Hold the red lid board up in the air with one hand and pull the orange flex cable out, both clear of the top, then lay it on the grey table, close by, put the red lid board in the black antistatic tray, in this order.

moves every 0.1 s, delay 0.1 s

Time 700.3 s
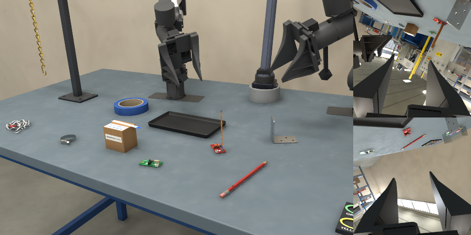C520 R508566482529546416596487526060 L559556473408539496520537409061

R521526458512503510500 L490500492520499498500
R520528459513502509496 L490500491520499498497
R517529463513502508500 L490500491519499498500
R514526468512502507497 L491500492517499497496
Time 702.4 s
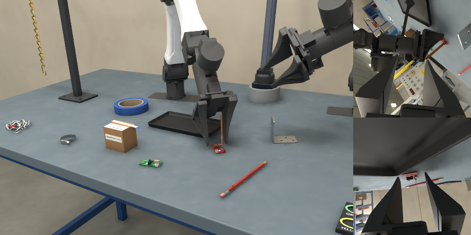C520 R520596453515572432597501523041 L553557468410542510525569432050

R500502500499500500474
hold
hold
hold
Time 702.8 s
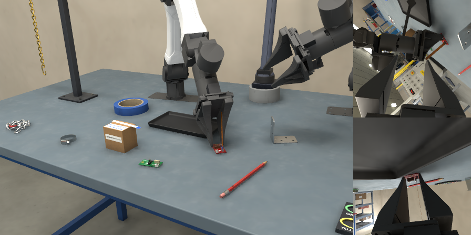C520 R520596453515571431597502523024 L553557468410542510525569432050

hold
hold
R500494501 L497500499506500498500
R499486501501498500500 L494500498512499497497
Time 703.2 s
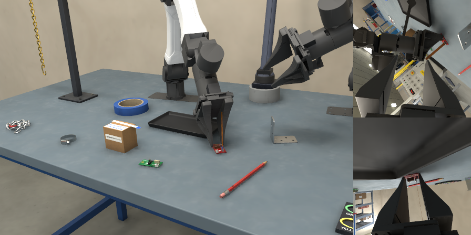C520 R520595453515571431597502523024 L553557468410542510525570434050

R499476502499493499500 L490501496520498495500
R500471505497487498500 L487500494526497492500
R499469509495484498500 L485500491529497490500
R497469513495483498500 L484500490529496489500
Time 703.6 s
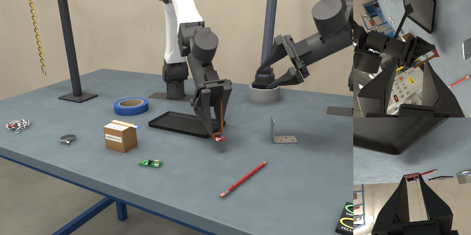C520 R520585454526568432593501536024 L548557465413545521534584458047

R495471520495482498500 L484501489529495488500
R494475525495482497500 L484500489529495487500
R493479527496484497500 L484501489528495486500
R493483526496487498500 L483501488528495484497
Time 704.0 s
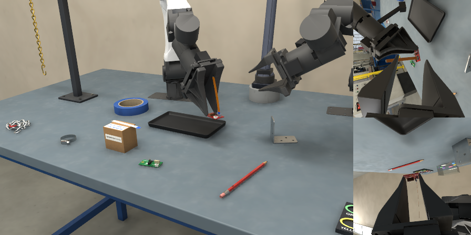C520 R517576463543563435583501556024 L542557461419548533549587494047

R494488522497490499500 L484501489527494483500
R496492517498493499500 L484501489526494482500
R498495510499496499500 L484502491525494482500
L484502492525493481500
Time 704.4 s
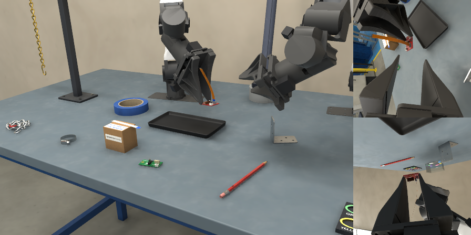C520 R515572469551560438577501564024 L536558457427552545566570526044

L485502494524493480500
L486501496523492479497
L487502499521492478500
L487503501520492477500
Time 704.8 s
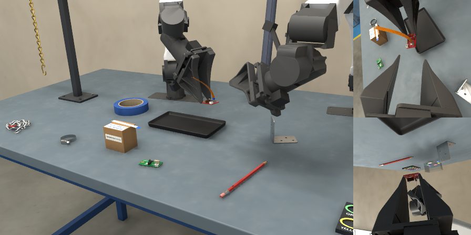C520 R515572469551560438577501564024 L531558455436555554577539550041

L489504503518493478500
L491504505515493481500
L493503505510495486500
L495502504507497490500
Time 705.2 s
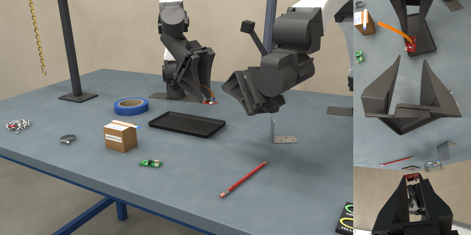C520 R515572469551560438577501564024 L527559457445558561578509562041

L497501502504498494500
L499501501
hold
hold
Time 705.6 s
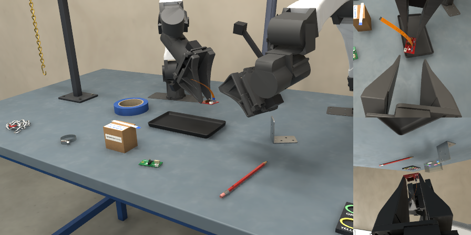C520 R515572469551560438577501564024 L526559457447558562577503564041

L495505506502501499500
L490509512504501497500
L486512517505501497500
L484512519505501497500
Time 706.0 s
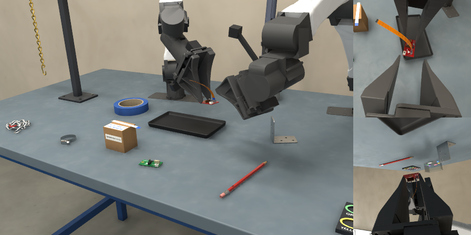C520 R515572469551560438577501564024 L523562461449557565578498563041

L485511518
L488508515502500499500
L492505511
L495502507
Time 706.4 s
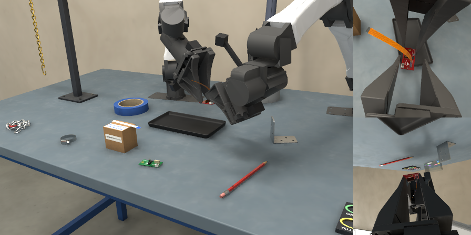C520 R515572469551560438577501564024 L519565466450556567578495562041

hold
hold
L500499501
L500499501500500500460
hold
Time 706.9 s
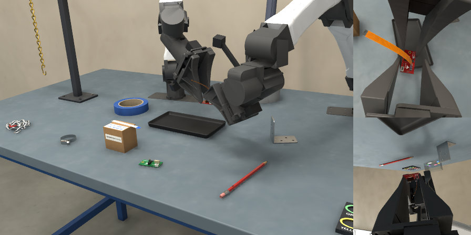C520 R515572469551560438577501564024 L518566467450556567578495562039

hold
hold
hold
hold
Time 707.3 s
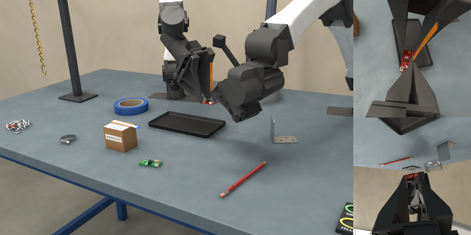C520 R515572469551560438577501564024 L518566467451556567578495562000

hold
hold
L499495500
L499491501
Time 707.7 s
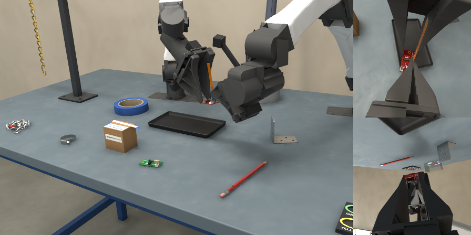C520 R515572469551560438577501564024 L518566467451556567578495562000

L498487501
L498484501
L497482502
L497481503
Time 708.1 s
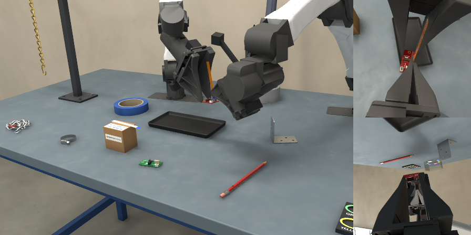C520 R515571468551558437576502564024 L518564467452559565578494562000

L497480503
L498485502
L498490502
hold
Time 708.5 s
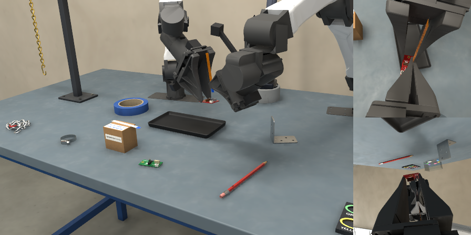C520 R515571469551559438576502564024 L517559467451557566578495562000

hold
hold
R494502510503497501500 L501496498498501505500
R489501519504494503500 L503497495495501510500
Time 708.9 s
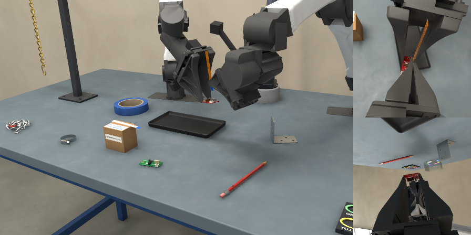C520 R515571469551559438576502565024 L517558467451557566578495562000

R484500528505491503500 L504500494490503515500
R480499533504490504500 L505504490485503518500
R479501537504490504500 L504507488480504520500
R479503536504490504500 L503511487478504521500
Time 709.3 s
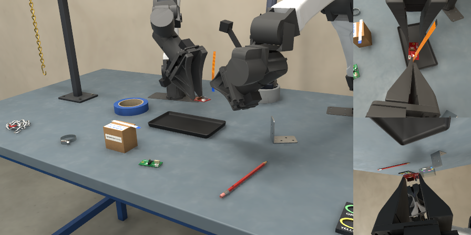C520 R508572480555566448568501573024 L519559464442556559579520558000

R482508532504491503500 L503514487476504520500
R486513526504491503500 L502516487474504519500
R492515517503493503500 L501518487473504517500
R496515509502494502500 L499521487471504516500
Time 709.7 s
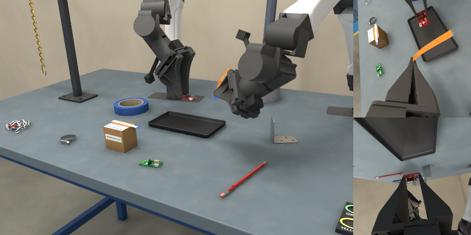C520 R502575491557571458560500580024 L520564459430557544572556542000

R499510504 L498522488471504514500
L498524488470504512500
L498525489470504510500
L497526489469504509500
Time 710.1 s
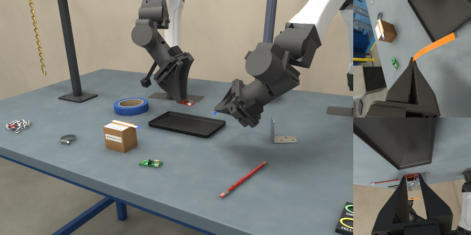C520 R501578492557572461557500583024 L519573455422558526562578512000

L497527490469505507500
L497526491469505505500
L497524492470505503500
L498521493473504502500
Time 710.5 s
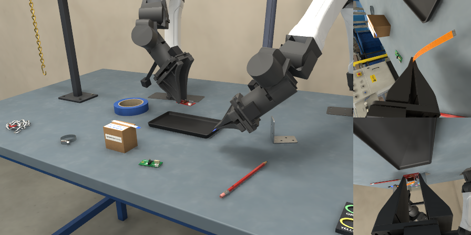C520 R501578492557572461557500582024 L518583451419558507555580476000

L498516494478503500500
L498513496483502500500
L499513498489501500500
L500515500
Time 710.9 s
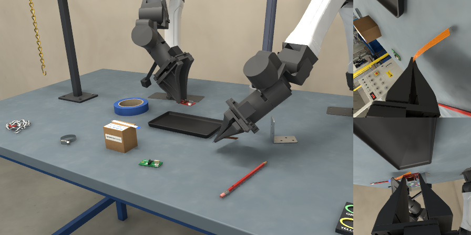C520 R501578492557572461557500582024 L517590449419558494554570453000

L500514500
L500511500
hold
L501506500
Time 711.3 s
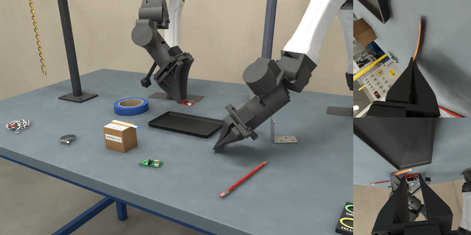C520 R501578492557572461557500582024 L517593449418557493553569451000

hold
hold
L503506501501500497514
hold
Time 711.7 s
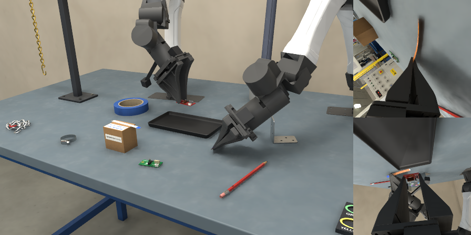C520 R501578492557572461557500582024 L516593449418556493552570451004

hold
hold
L507509499500498496507
L507504499
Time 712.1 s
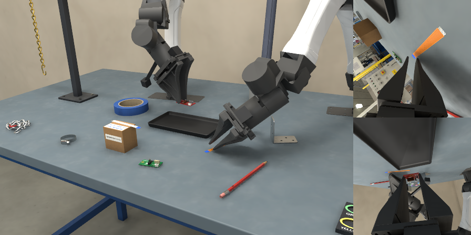C520 R501578492557572461557500582024 L515592450416554495549572451021

L510499498499498494506
L514486499
L517474500500498496507
L518465499499498498500
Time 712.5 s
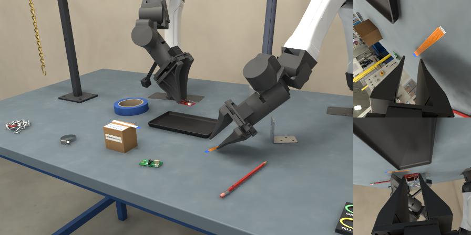C520 R501578492557572461557500582024 L519588450418558495552570451034

L520465499499499499506
L520471500
L517477500
L510486500
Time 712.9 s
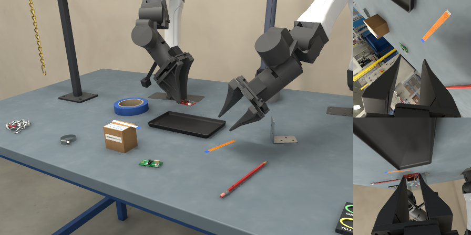C520 R501578493557572461557500582024 L526575450419558493554569451040

hold
hold
hold
R500509499
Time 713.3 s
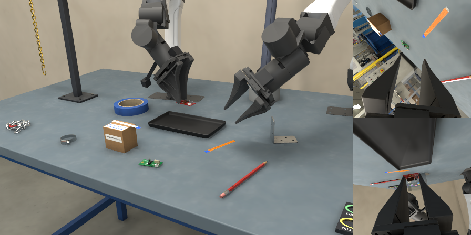C520 R501578492557572461557500582024 L527573450419559493554569452040

R500519499
R500527499
R500530499499500499500
R500527499
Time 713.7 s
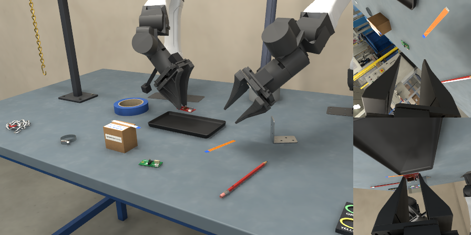C520 R501586492557572461557500582024 L527573450419558493554569452040

R500521500
R500514499
R500509499
R500505499
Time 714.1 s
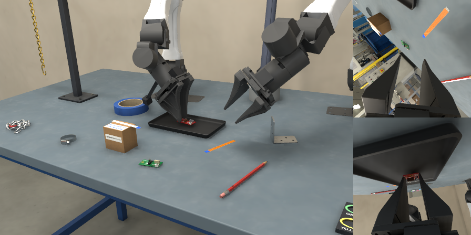C520 R501593492557572460557500582024 L527573450419558493554569452040

R501502500
hold
hold
R500501501500500500510
R500501501500500500507
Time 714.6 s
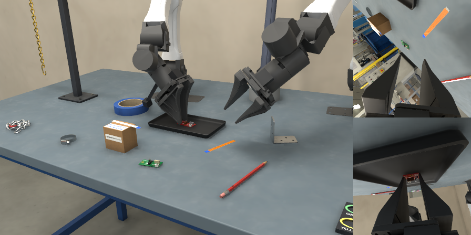C520 R501594492558571460557501582024 L527573450419558493554569452040

hold
hold
R500497500500500500506
R499491501
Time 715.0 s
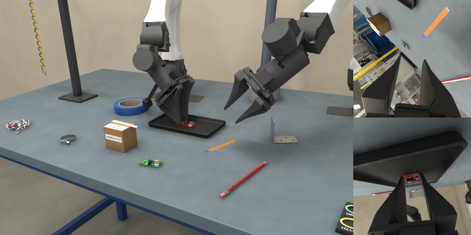C520 R501594492558571460557500582035 L527573450419558493554569452040

R497480502500500500504
R495469505
R492461507500499500505
R488459510
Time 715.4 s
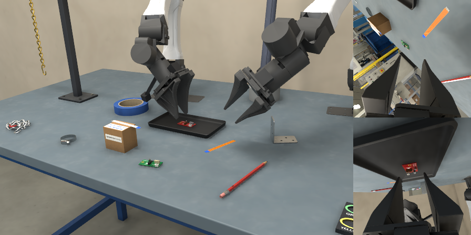C520 R499586493558571460557501582046 L527573450419558493554569452040

R487463511500500499504
R487469510
R490478507
hold
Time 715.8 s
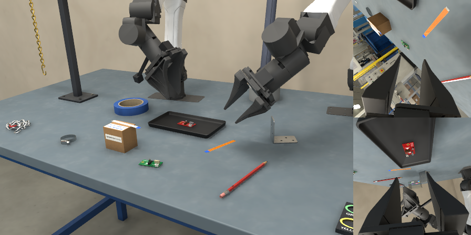C520 R494573496558571460557500582050 L527573450419558493554569452040

hold
hold
hold
hold
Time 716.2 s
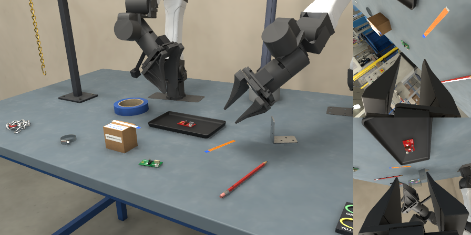C520 R494571497558571460557500582050 L527573450419558493554569452040

hold
hold
hold
hold
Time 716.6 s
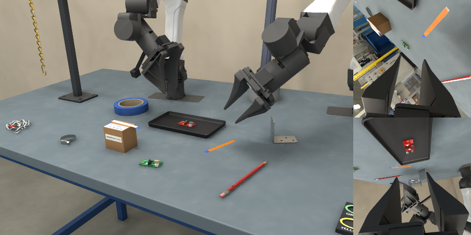C520 R494571497558571460557500582050 L527573450419558493554569452040

hold
hold
hold
hold
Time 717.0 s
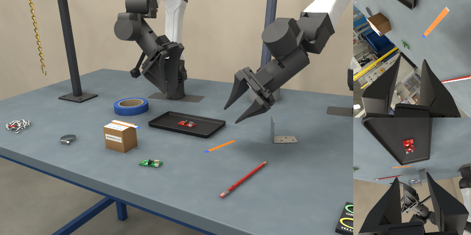C520 R494571497558571460557500582050 L527573450419558493554569452040

done
